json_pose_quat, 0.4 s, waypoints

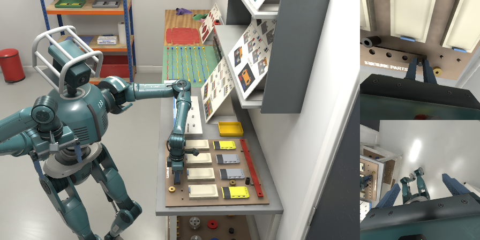R 349 -305 402, 0 1 -100, -30 -95 -1, 110. L 450 171 39, 0 0 -100, 61 -80 1, 17. Base. Camera 1092 -704 1094, -48 67 -56, 81 59 1
{"right": {"position": [0.349, -0.305, 0.402], "rotation": [0.003, -0.989, 0.150, -0.001], "gripper": 0.110}, "left": {"position": [0.450, 0.171, 0.039], "rotation": [0.002, 0.947, 0.320, 0.001], "gripper": 0.017}, "base": [0.000, 0.000, 0.000]}

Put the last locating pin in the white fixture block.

{"left": {"position": [0.450, 0.171, 0.043], "rotation": [0.001, 0.947, 0.320, 0.000], "gripper": 0.000}}
